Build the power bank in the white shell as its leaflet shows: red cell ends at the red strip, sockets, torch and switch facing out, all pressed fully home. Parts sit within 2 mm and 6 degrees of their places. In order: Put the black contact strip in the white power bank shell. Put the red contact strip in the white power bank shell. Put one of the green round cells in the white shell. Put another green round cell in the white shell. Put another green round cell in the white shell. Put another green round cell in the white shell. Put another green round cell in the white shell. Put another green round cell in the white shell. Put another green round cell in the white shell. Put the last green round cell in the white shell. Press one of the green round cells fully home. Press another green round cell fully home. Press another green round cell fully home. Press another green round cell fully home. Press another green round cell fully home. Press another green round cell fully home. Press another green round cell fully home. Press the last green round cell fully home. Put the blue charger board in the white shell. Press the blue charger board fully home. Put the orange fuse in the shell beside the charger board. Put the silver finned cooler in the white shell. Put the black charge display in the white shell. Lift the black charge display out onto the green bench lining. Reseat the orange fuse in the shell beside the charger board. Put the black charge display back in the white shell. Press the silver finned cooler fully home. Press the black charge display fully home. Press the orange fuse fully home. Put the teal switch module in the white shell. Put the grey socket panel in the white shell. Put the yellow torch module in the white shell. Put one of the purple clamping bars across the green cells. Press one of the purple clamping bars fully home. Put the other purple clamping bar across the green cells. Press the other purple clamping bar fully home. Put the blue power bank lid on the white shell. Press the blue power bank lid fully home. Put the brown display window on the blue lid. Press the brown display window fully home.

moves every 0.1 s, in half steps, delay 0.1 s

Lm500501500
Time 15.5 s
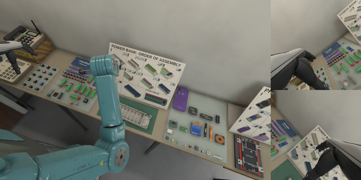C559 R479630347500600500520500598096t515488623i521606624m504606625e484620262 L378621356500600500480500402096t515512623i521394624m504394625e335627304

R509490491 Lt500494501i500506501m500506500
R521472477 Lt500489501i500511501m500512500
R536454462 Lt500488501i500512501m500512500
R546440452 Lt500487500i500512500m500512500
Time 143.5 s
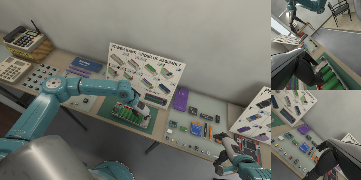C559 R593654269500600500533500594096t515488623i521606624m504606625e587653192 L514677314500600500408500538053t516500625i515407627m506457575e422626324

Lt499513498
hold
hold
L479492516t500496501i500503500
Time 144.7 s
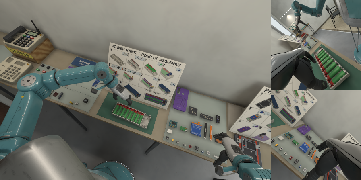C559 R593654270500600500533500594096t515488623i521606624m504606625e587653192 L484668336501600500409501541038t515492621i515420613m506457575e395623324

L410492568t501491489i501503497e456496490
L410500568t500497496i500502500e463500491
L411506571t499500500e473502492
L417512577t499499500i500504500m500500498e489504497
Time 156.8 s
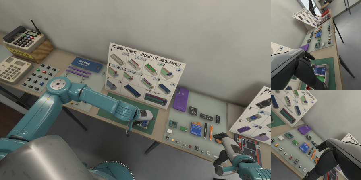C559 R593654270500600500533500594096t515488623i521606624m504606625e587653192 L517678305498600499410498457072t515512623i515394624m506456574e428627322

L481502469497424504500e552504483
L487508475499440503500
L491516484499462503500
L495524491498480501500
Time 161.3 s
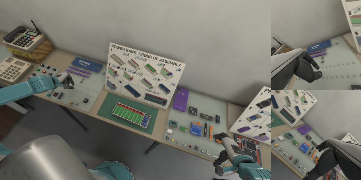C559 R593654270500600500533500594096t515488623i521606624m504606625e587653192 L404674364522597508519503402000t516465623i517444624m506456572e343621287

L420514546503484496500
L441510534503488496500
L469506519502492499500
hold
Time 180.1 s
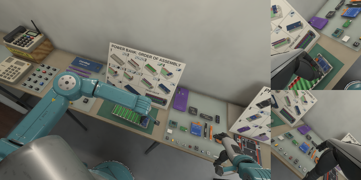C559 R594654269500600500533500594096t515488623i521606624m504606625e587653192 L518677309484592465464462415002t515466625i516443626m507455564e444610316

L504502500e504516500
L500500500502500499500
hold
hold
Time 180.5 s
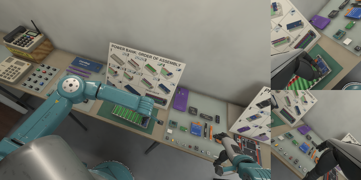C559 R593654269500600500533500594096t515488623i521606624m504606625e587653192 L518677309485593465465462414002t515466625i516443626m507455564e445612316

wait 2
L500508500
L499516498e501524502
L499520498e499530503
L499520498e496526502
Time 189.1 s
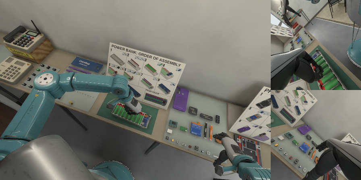C559 R593654270500600500533500594096t515488623i521606624m504606625e587653192 L506673316477597510409475533009t515470624i516438626m507455565e424619324

L598522467504502507500e609502465
L575520475503500505500
L546514484
L519506494
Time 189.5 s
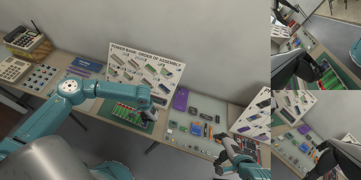C559 R594654269500600500533500594096t515488623i521606624m504606625e587653192 L522677310472595512410470532009t515470624i516438626m507455565e443620317

L504502500
hold
hold
hold
hold
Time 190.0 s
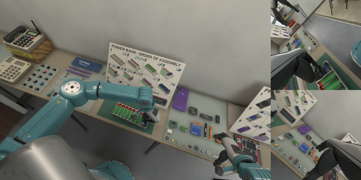C559 R593654270500600500533500594096t515488623i521606624m504606625e587653192 L523677310473595512410470532009t515470624i516438626m507455565e444620317

hold
L500508500500502500500
L500516500
L498522501498502501500
L498520501
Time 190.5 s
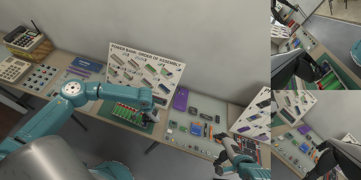C559 R593654270500600500533500594096t515488623i521606624m504606625e587653192 L522680311473595512410470533009t515470624i516438626m507455565e444622317

L500516500497502499500
L500510500t501494499i501505499
L500506500500500500500t500498500i500502500
L500502500t500501500i500499500
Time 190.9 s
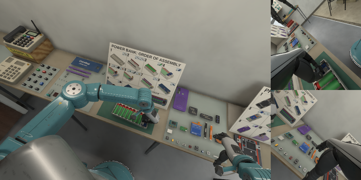C559 R593654270500600500533500594096t515488623i521606624m504606625e587653192 L522682310473596512411471534009t515470625i516437626m507455565e444623317

Lt500501500i500499500
Lt500502500i500498500
Lt500503500i500498500
Lt500506500i500494500m500500501
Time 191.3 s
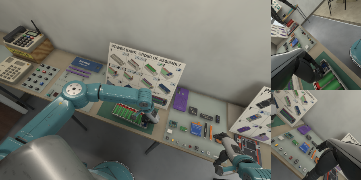C559 R593654270500600500533500594096t515488623i521606624m504606625e587653192 L522682310473596512411471534013t515472625i516435626m507455565e444623317

Lm500500502
Lt500502500m500503505
Li499499500m500501507
hold
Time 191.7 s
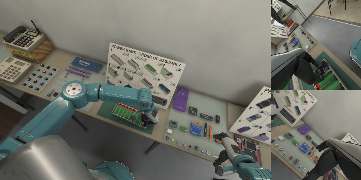C559 R593654270500600500533500594096t515488623i521606624m504606625e587653192 L522682310473596512411471534018t515477625i515430626m507458570e444623317

Lm499499504
Li500501499
hold
Lm500500501
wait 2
L498486501497494495500
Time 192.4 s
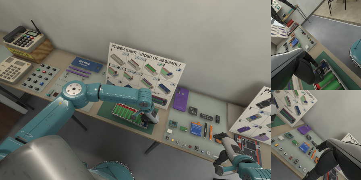C559 R593654270500600500533500594096t515488623i521606624m504606625e587653192 L522682310473596512411471534018t515476625i515430625m506457574e444623317

L499476503495486487500
L497478504493474474500
L495486503491464466500
L494492501492466468500e435510522
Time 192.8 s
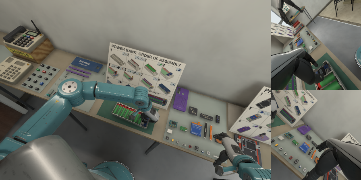C559 R594654269500600500533500594096t515488623i521606624m504606625e587653192 L522679311485599505404484522018t515476625i515430625m506457574e433624321

L496494500493476474500e450506514
L497496499497486486500
hold
hold
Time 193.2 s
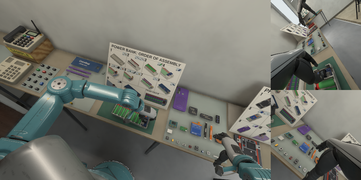C559 R593654269500600500533500594096t515488623i521606624m504606625e587653192 L522677311500600500400500506018t515476625i515430625m506457574e427625323

hold
Li500499500
Lt515493500i500492501m500498504
Lt540475492i500467497m498489532
Lt550455477i504442484m497446551
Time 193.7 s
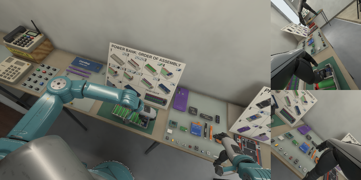C559 R593654270500600500533500594096t515488623i521606624m504606625e587653192 L522677311500600500400500506017t532469625i515419626m506456583e427625323

Lt536442461i510441474m497402529
Lt502440455i510462478m500402495
Lt488460469i507485489
Lt489482486i503494494m502488491
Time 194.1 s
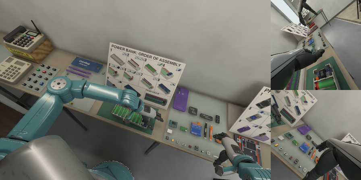C559 R593654270500600500533500594096t515488623i521606624m504606625e587653192 L522677311500600500400500506031t563401577i525361602m504351608e427625323

Lt498500501i498508508m500508506
Lt498514510i492536523m499543519
Lt489528513i491570527m500586501
Lt477539508i495575516m502591465
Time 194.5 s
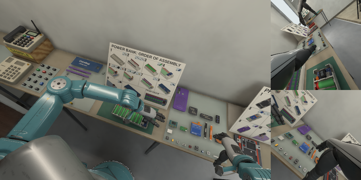C559 R593654270500600500533500594096t515488623i521606624m504606625e587653192 L522677311500600500400500506000t555410586i518394623m503397625e427625323

Lt467545498i499557502m503559450
Lt476533495i501527497
Lt486517494i500508498
Lt494504496i500503499m500501496
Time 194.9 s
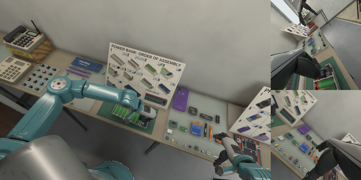C559 R593654270500600500533500594096t515488623i521606624m504606625e587653192 L522677311500600500400500507000t526452585i517448626m506456577e427625323

L500500500499498498500t497502498i500504499
L494502497498486492500t497502498
L487504493496472484500
L481506490495460478500
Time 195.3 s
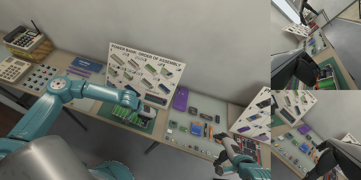C559 R594654270500600500533500594096t515488623i521606624m504606625e587653192 L522678310504600499400504499000t522455581i517451625m506456574e423626324

L477508487497452474500
L478508485500448470500
L480506484502448471500
L484502488503458476500
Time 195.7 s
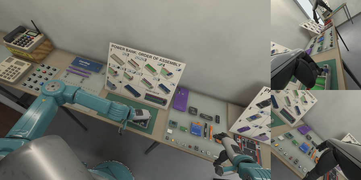C559 R593654270500600500533500594096t515488623i521606624m504606625e587653192 L518679307523597503409522465000t521455580i517452625m506456574e414639322

L489502492504470482500
L494502497504484491500
L499502498501494497500
L500500500500498500500
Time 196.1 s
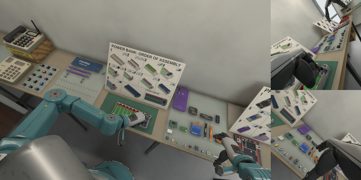C559 R593654270500600500533500594096t515488623i521606624m504606625e587653192 L516679306532594510420533450000t521455580i517452625m506456574e413646320

L500500500
hold
hold
hold
L505492502498490505500
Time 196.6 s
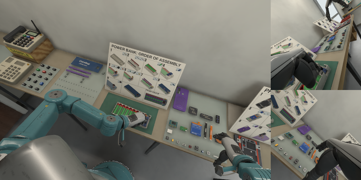C559 R593654270500600500533500594096t515488623i521606624m504606625e587653192 L516679306532594510420533449000t521455580i517452625m506456574e413646320

L512484505497478511500
L519486510492462518500
L526494513487450523500e597484486
L528496514484444525500e604482477
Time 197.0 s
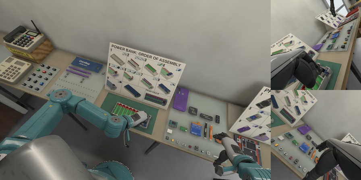C559 R593654269500600500533500594096t515488623i521606624m504606625e587653192 L519677308518598510433520428000t521455580i517452625m506456574e428644318

L527496515484444525500e596482470
L520496512484454520500e575474475
L516496509487466514500e551468486
L507498505494480506500e527480492
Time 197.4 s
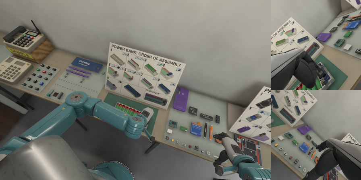C559 R593654269500600500533500594096t515488623i521606624m504606625e587653192 L523677310501600501460502409000t521455580i517452625m506456574e444639313

Le508492498
L500500500500500500500
hold
hold
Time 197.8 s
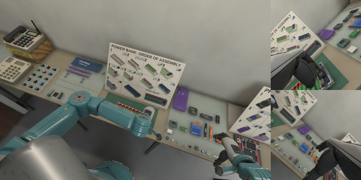C559 R593654269500600500533500594096t515488623i521606624m504606625e587653192 L523677311500600501463501407000t521455580i517452625m506456574e445638313

L500500500
Lt500500508i499492502
Lt498509529i497473504
Lt496533542i498457502
Lt495551534i499456499
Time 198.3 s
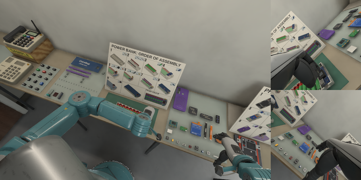C559 R593654270500600500533500594096t515488623i521606624m504606625e587653192 L523677311500600501462501407000t520458599i515436628m506456574e445638313

Lt497546516i501467495
Lt498529501
hold
Lt500505498
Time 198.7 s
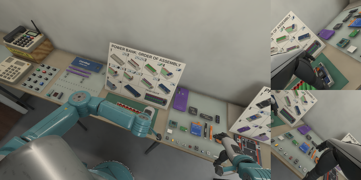C559 R593654270500600500533500594096t515488623i521606624m504606625e587653192 L523677311500600501462501407069t515510624i516395624m506456574e445638313

Lt500502499
hold
hold
Lt500494502i500505502
Lt500487502i500513502
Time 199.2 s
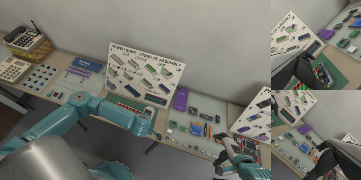C559 R593654270500600500533500594096t515488623i521606624m504606625e587653192 L523677311500600501462501407071t515512623i516395624m506456574e445638313

Lt500483501i500517501
hold
Lt500490499i500509499
Lt500489500i500511500
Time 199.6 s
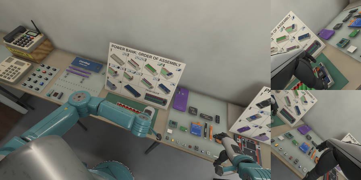C559 R593654270500600500533500594096t515488623i521606624m504606625e587653192 L523677311500600501462501407045t515495624i516412625m506456574e445638313

Lt500486500i500513500
Lt500488500i500513500
Lt500501500i500501500
Lt500497500i500504500m500500498
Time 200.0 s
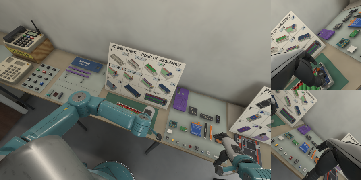C559 R593654270500600500533500594096t515488623i521606624m504606625e587653192 L523677311500600501462501407024t515481624i516427625m506456574e445638313

Lt500499500m500500501
Lt500496500m500500501
Lt500499500i499500500m500500501
Lt500496499i500504499m500500499
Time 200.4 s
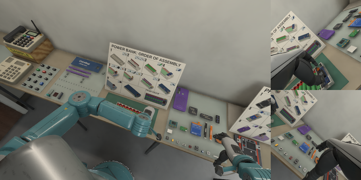C559 R593654270500600500533500594096t515488623i521606624m504606625e587653192 L523677311500600501462501407020t516478624i515430625m506457574e445638313

Lt500499500i499500500m500499500
Lt500499500i500501500m500499500
Lt500496500i500504500m500500498
Lt499500500i500499500m500501500
Lt500496500i500504500m500501500
Lt500501500i500498500m500500502
hold
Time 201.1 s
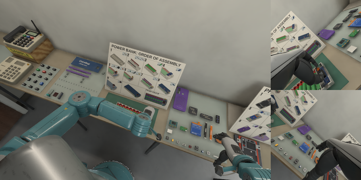C559 R593654270500600500533500594096t515488623i521606624m504606625e587653192 L523677311500600501462501407017t515476624i515432625m506457574e445638313

hold
hold
L500512500500498500500
L500522500500494500500e502500499
